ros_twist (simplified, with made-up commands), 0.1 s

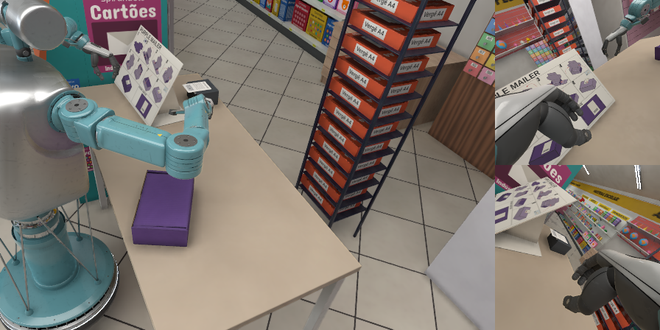R 545 -303 137, 29 12 -95, 88 36 31, 34, tips 15 22 124, 21 71 126, 4 71 125. L 482 153 163, -8 -33 -94, -77 62 -15, 30, tips 15 -25 125, 21 -69 126, 4 -69 126. Base. Camera -354 -999 897, 67 36 -64, 56 -82 13

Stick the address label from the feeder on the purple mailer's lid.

right_twist: {linear: {x: 0.000, y: 0.000, z: 0.000}, angular: {x: 0.00, y: 0.00, z: 0.00}}
right_gripper: {position: 0.034}
right_thumb: {thumb_x: 0.000, thumb_y: 0.000, thumb_z: 0.000}
right_index: {index_x: 0.000, index_y: 0.000, index_z: 0.000}
right_middle: {middle_x: 0.000, middle_y: 0.000, middle_z: 0.000}
left_twist: {linear: {x: 0.000, y: 0.000, z: 0.000}, angular: {x: 0.00, y: 0.00, z: 0.00}}
left_gripper: {position: 0.029}
left_thumb: {thumb_x: 0.000, thumb_y: 0.000, thumb_z: 0.000}
left_index: {index_x: 0.000, index_y: 0.000, index_z: 0.000}
left_middle: {middle_x: 0.000, middle_y: 0.000, middle_z: 0.000}
cmd_vel: {linear: {x: 0.025, y: 0.022}, angular: {z: 0.21}}
